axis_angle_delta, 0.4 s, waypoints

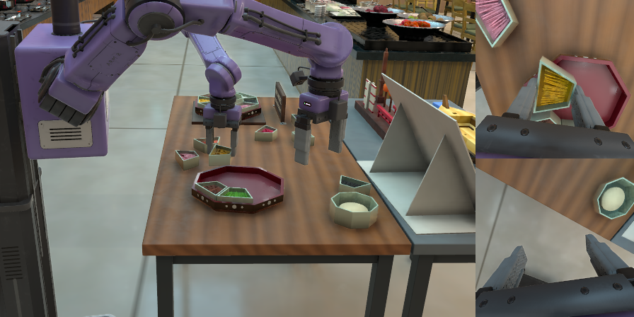R 550 -351 1028, 0 0 -100, 86 50 0, 94. L 423 29 890, 0 0 -100, 93 -36 0, 54. Base. Camera 175 -1286 1413, 20 90 -38, 98 -20 3

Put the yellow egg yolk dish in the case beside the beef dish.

right position: 0.0 0.0 0.0
left position: -3.6 -5.8 -0.3; rotation: -0.09 -0.01 1.00 3.7; gripper: 3.9
base: 0.0 0.0 0.0
